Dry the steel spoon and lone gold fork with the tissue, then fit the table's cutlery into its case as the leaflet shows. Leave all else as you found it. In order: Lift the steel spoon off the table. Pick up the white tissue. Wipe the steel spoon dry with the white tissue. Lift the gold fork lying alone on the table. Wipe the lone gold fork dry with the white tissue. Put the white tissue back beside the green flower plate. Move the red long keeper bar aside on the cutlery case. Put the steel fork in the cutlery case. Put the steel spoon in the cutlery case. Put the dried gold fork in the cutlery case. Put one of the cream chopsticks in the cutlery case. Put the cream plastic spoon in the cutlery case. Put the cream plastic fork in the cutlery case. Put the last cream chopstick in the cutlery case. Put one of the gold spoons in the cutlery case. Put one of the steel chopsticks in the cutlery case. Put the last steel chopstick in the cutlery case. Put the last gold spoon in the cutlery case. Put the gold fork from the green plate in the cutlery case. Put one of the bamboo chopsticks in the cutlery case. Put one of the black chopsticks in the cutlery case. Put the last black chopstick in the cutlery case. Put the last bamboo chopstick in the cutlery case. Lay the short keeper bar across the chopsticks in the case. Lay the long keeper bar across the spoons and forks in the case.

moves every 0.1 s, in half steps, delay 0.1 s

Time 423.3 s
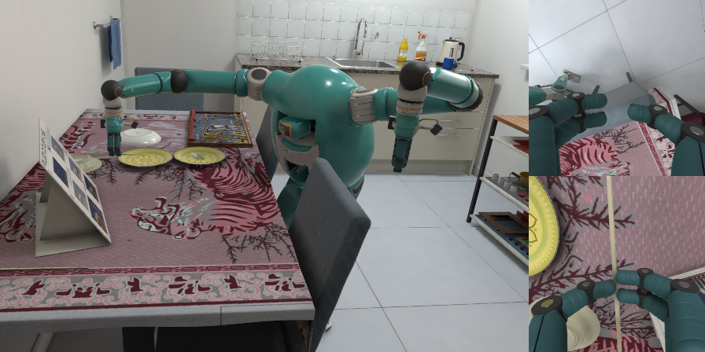C522 R376642638500600500514500401000t500490629i512507630m488507630e421586697 L590599517500600500465500406022t500520630i512482630m488482630e645558564

B492500463
B490500452
B488500443
B486500436
B485500430
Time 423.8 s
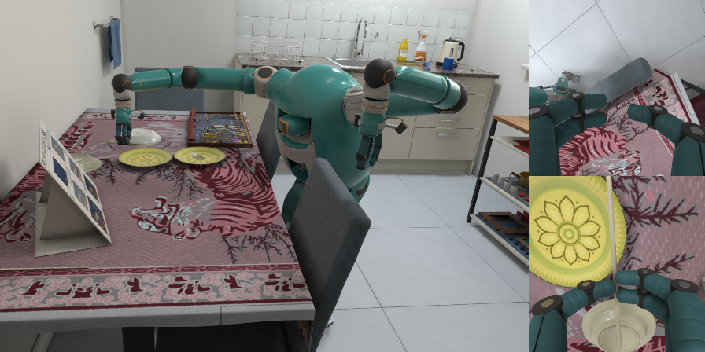C522 R376642671500600500498500400000t500490629i512507630m488507630e428586719 L568599518500600500451500413022t500520630i512482630m488482630e632558557

B484500424
B483500421
B483500420
B483501421
B484501423
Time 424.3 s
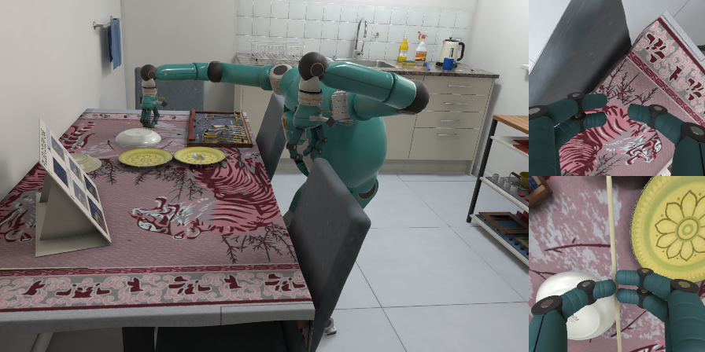C522 R389642730500600500469500405000t500490629i512507630m488507630e452586760 L530598529500600500428500430022t500520630i512482630m488482630e602558548

B484500427
B485500432
B487500439
B489500448
B491500457
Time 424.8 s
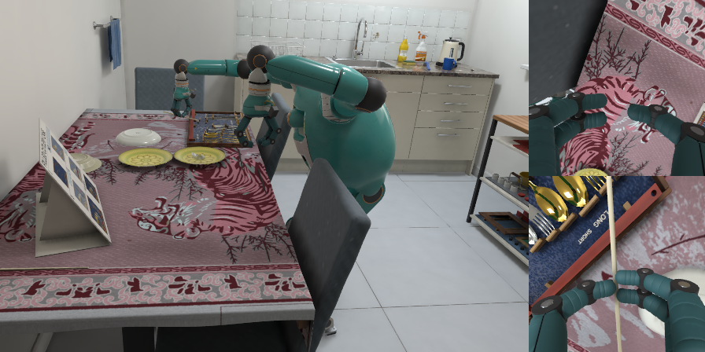C522 R416642780500600499445500417000t500490629i512507630m488507630e489586795 L498598548500600500412500452022t500520630i512482630m488482630e570558548

B493500468
B496500479
B498500490
hold
hold
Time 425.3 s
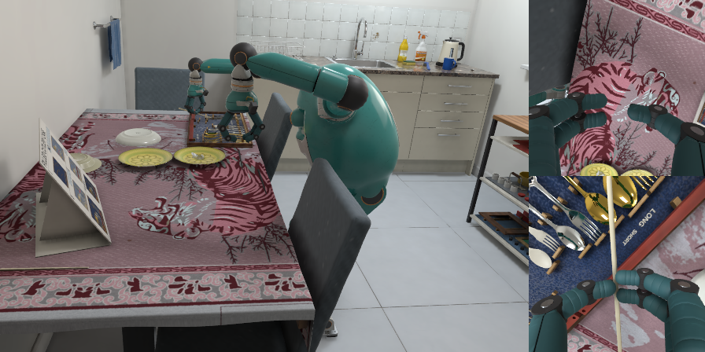C522 R425642791500600500439500421000t500490629i512507630m488507630e499586801 L490598554500600500409500459022t500520630i512482630m488482630e562558549

hold
hold
R504500507500484500500
R507500517500464500500
R513500529500442500500
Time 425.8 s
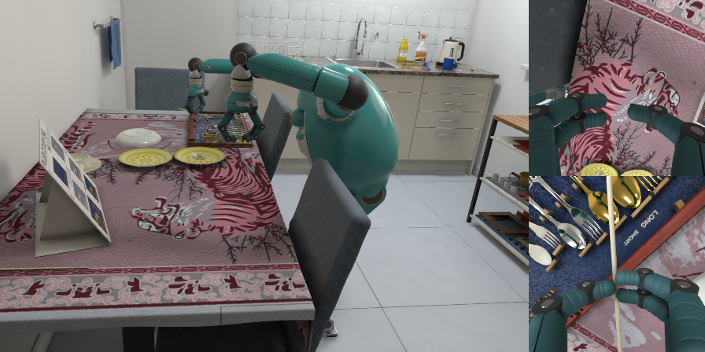C522 R426642793500600500450500414000t500490629i512507630m488507630e500586802 L490598554500600500409500458022t500520630i512482630m488482630e562558549

R516500537500426500500
R517500541500416500500
R518500538500414500500
R519500542500412500500
R520500544500412500500
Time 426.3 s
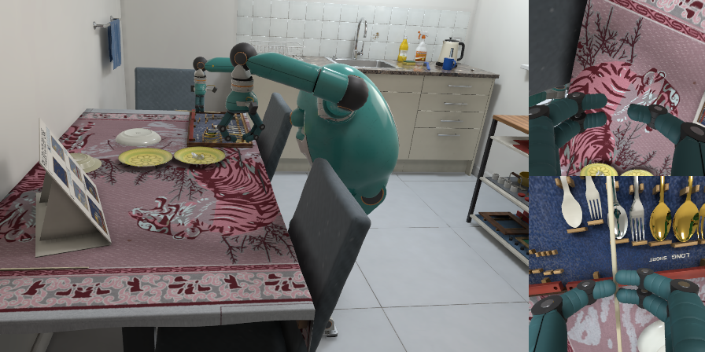C522 R431642803500600500522500403000t500490629i512507630m488507630e505585807 L490598554500600500409500458022t500520630i512482630m488482630e562558549

R521500546500414500500
R521500546500414500500
R520500544500414500500
R519500542500414500500
R519500542500412500500
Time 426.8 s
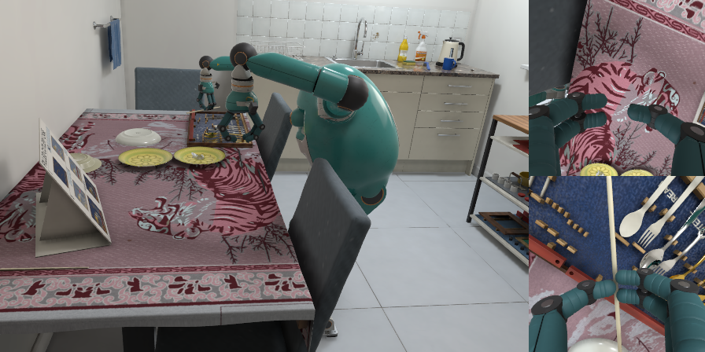C522 R436642815499600499585500448000t500490629i512507630m488507630e511583811 L490598554500600500409500458022t500520630i512482630m488482630e562558549

R519500542500412500500
R521500542500414500500
R519500540500414500500
R519500542502414499500
R519502542500412500500
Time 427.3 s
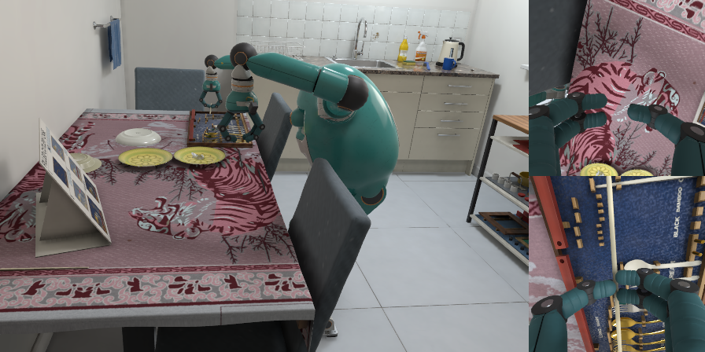C522 R441642825499600499599501517000t500490629i512507630m488507630e514582813 L490598554500600500409500458022t500520630i512482630m488482630e562558549

R520510544500412500500
R520520544500414500500
R522530543500414500500
R521536542500412500500
R521542540500414500500
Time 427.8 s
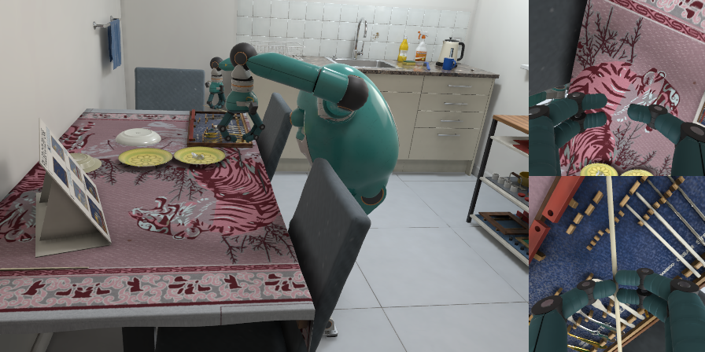C522 R447648838499600499549501587000t500490629i512507630m488507630e518584815 L490598554500600500409500458022t500520630i512482630m488482630e562558549

R518546538500418500500
R517544534500428500500
R513540527500442500500
R510528518502460499500
R505516509503476501500
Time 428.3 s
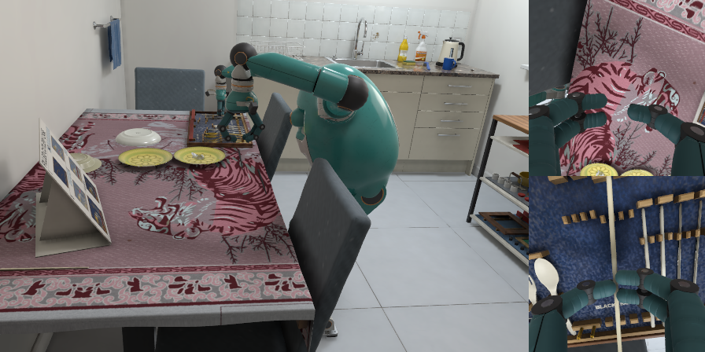C522 R450659845500600498495502600000t500490629i512507630m488507630e517589815 L490598554500600500409500458022t500520630i512482630m488482630e562558549

R501508504501488502500
hold
R500500500
hold
R500500500
R491504497499500504500
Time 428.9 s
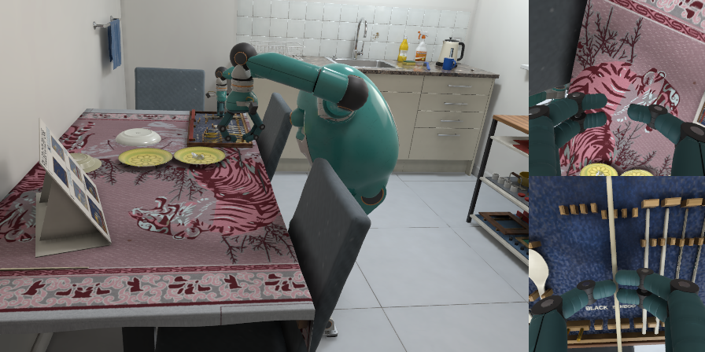C522 R450660846499600499487501599000t500490629i512507630m488507630e518590815 L490598554500600500409500458022t500520630i512482630m488482630e562558549

R484508495499498509500
R489514497499498509500
R497518499
R503516501499500498500
R504512501501500496500
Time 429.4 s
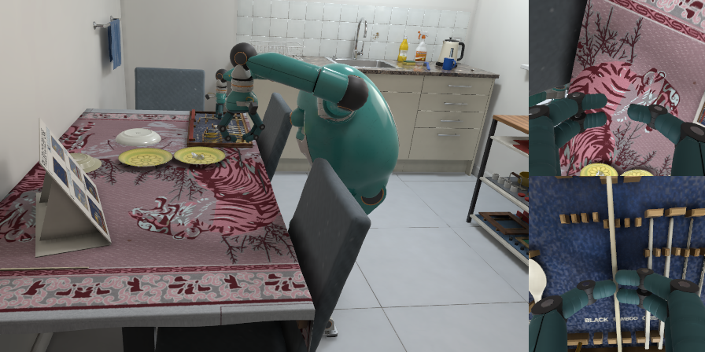C522 R448663845495600498486501599000t500490629i512507630m488507630e518592815 L490598554500600500409500458022t500520630i512482630m488482630e562558549

R503512501502500493500
R502514499501500491500
R502508499500500494500
R500502500m500499500
Rt500501500i500499500
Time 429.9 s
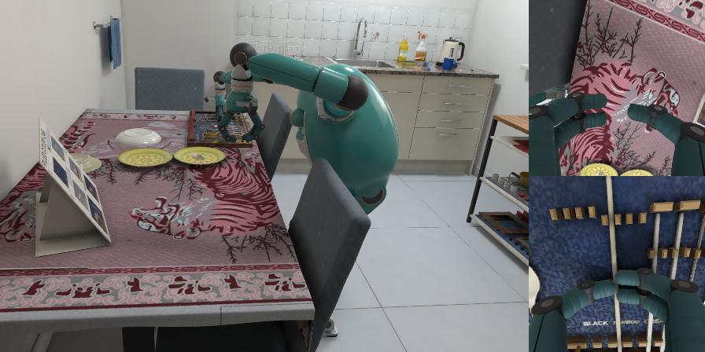C522 R449666845500600499486501599000t500490629i512507630m488507630e514594812 L490598554500600500409500458022t500520630i512482630m488482630e562558549

Rt500499500i500501500m500501500
Rt500497500i500502500m500502500
Rt500496500i500504500m500504500
Rt500494500i500507500m500507500
Ri500507500m500507500
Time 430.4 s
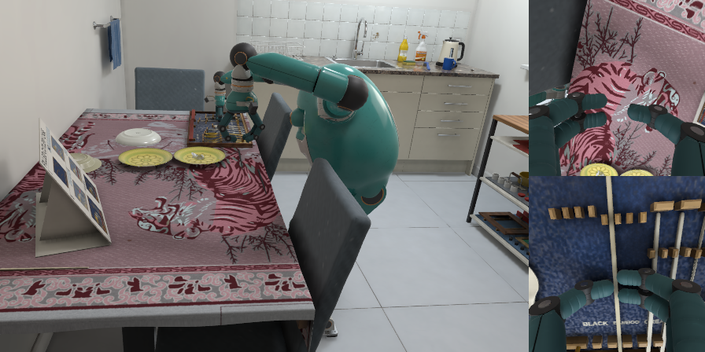C522 R449666845500600499486501599005t500487630i512509630m488509630e514594812 L490598554500600500409500458022t500520630i512482630m488482630e562558549

hold
hold
hold
hold
R500496500
R500492500
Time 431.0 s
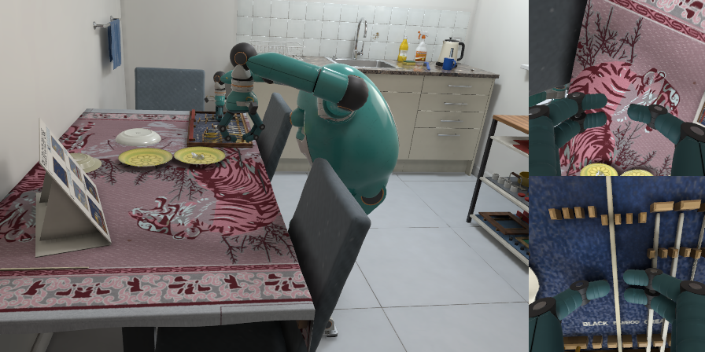C522 R449665845500600499486501599015t500484629i512515630m488515631e514594813 L490598554500600500409500458022t500520630i512482630m488482630e562558549

hold
hold
hold
hold
R500474500
R500450494500502500500
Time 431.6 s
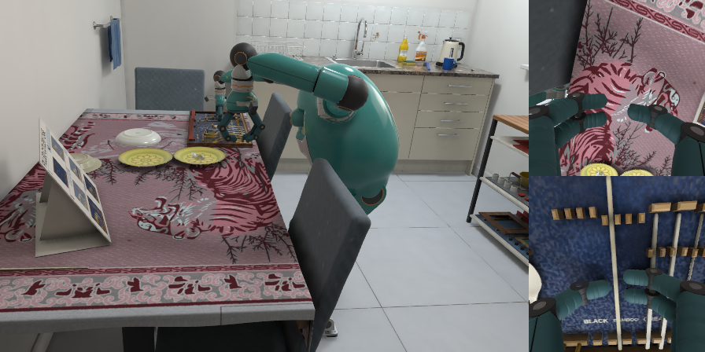C522 R449664845500600499486501599015t500484629i512515630m488515631e515594813 L490598554500600500409500458022t500520630i512482630m488482630e562558549

R506440467500512500500
R515448434500524500500
R523452413500532500500i500501500m500501500
R529458390500538500500
R534464374500544500500
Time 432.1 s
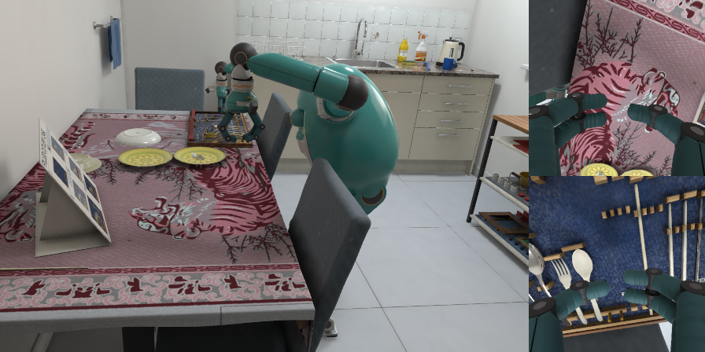C522 R453650831500600500505500600015t500483629i512515631m488515631e524581818 L490598554500600500409500458022t500520630i512482630m488482630e562558549

R535476365498550501500
R535488365498554501500
R537496363497554499500
R537498363496552499500
R537498363496550501500e484504495
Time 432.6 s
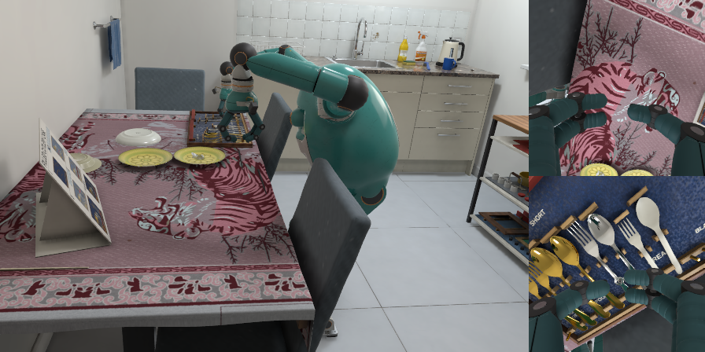C522 R464646791500600500553500585016t500483629i512516631m488516631e531571819 L490598554500600500409500458022t500520630i512482630m488482630e562558549

R537500365497552499500
R536500361497552499500
R535506363497552499500
R537516365497552499500
R537528369497552499500
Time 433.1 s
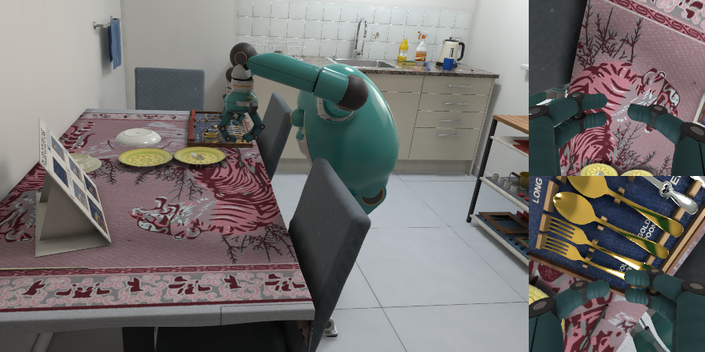C522 R473647759500600500583500556016t500483630i512516631m488516631e522578817 L490598554500600500409500458022t500520630i512482630m488482630e562558549

R536542375499548498500e419576448
R532548387499542498500
R527546406500536500500
R520538431498528501500
R513526456498518501500
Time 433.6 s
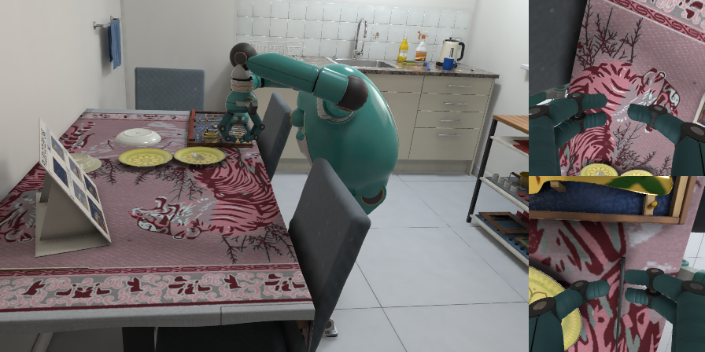C522 R482659729500600500598500519016t500483630i512516631m488516631e501601801 L490598554500600500409500458022t500520630i512482630m488482630e562559549

R509516476499510498500
hold
R501502497
hold
R500500500
R501504497
R505512488500502500500
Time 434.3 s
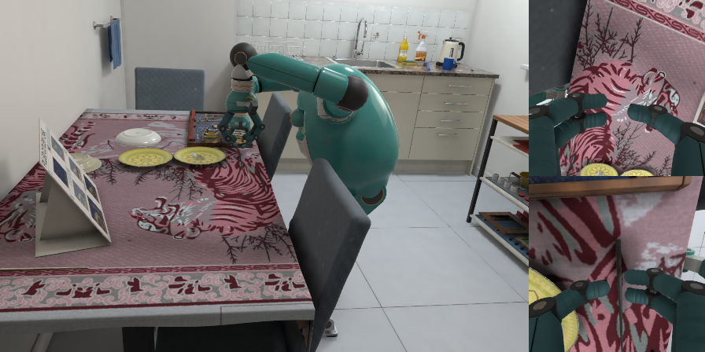C522 R483661725500600500599500515016t500483630i512516631m488516631e499604798 L490598554500600500409500458022t500520630i512482630m488482630e562559549

R509520482
R508522487
R505518494
R501510497
hold
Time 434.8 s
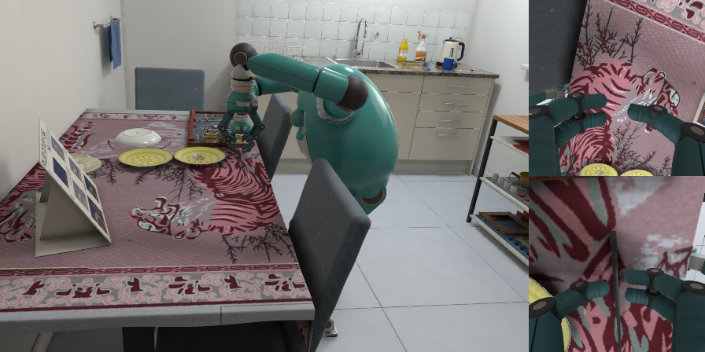C522 R484665723500600500599499514016t500483630i512516631m488516631e498607796 L490598554500600500409500458022t500520630i512482630m488482630e562559549

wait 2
R500502500
R500506500
R500510500
R500510500
R500510500
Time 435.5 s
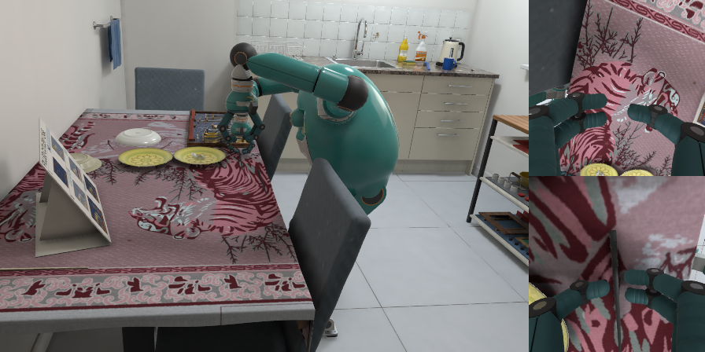C522 R484667723500600500599500514016t500483630i512516631m488516631e499608796 L490598554500600500409500458022t500520630i512482630m488482630e562559549

R500508500
R501508502
R501508502
R500510500
R500508500
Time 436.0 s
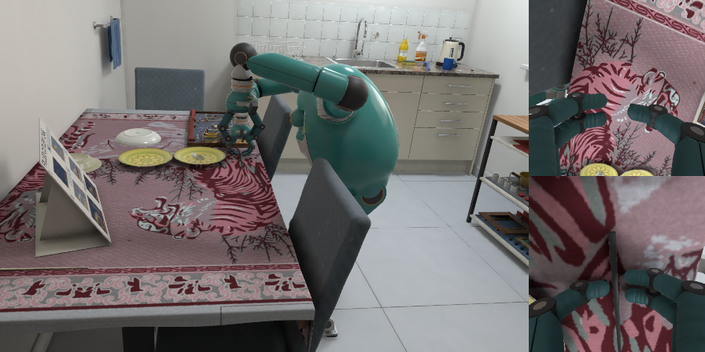C522 R484669723500600500599500514016t500483629i512516631m488516631e499610796 L490598554500600500409500458022t500520630i512482630m488482630e562559549

R500500500
Rt500499501
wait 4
Rt500503500i500497500m500497500
Rt500505500i500495500m500495500
hold
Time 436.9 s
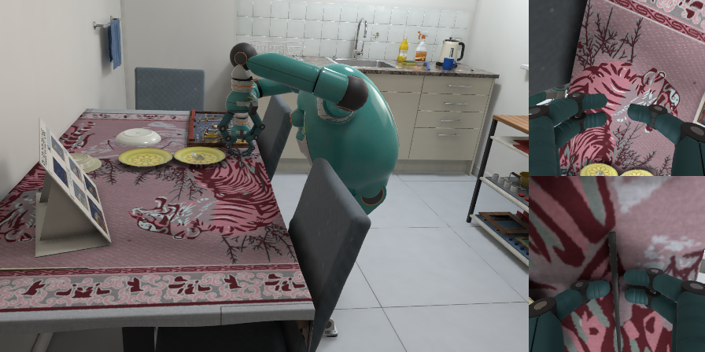C522 R484669723500600500599500514014t500484629i512515630m488515630e499610796 L490598554500600500409500458022t500520630i512482630m488482630e562559549

Rt500504500i500495500m500495500
Rt500503500i500495500m500495500
Rt500503500i500495500m500495500
Rt500498500i500501500m500495500
Rt500500499i500499499m500499499
